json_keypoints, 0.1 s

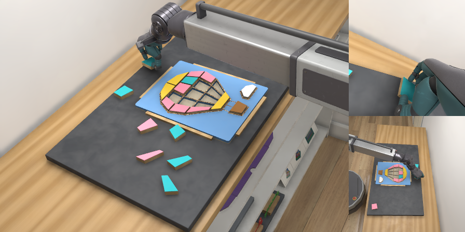R 858 -338 50, 0 0 -100, 84 -54 0, 14, tips 17 24 105, 17 73 105, 6 33 79, -8 30 72, -16 31 62. Base. Camera 290 603 830, 35 -65 -68, -91 -40 -8
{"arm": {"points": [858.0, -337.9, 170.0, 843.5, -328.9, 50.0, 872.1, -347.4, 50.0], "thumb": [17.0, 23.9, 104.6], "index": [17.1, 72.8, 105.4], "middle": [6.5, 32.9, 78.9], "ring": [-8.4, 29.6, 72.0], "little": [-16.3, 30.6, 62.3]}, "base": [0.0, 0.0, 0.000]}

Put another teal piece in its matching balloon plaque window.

{"arm": {"points": [858.0, -338.9, 171.3, 849.3, -333.6, 51.3, 866.1, -344.5, 51.3], "thumb": [17.0, 29.2, 103.1], "index": [17.9, 66.8, 103.3], "middle": [6.5, 31.8, 75.0], "ring": [-8.4, 28.6, 68.0], "little": [-15.9, 30.0, 59.6]}, "base": [0.1, -0.1, 0.000]}
